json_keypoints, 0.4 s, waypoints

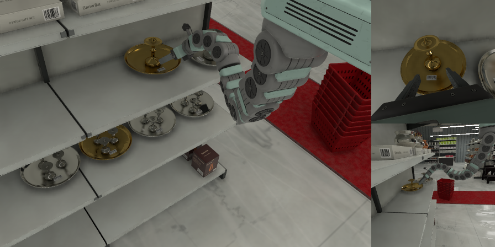R 778 -158 76, 72 14 -68, 20 -98 0, 77. Base. Camera -244 626 882, 54 -49 -69, -62 -78 8
{"arm": {"points": [691.5, -175.5, 157.3, 768.0, -110.7, 75.4, 787.2, -206.0, 75.6]}, "base": [0.0, 0.0, 0.000]}

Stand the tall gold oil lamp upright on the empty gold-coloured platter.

{"arm": {"points": [614.7, -192.1, 177.6, 690.4, -126.9, 95.2, 709.9, -222.1, 95.1]}, "base": [-0.9, 0.8, 0.000]}
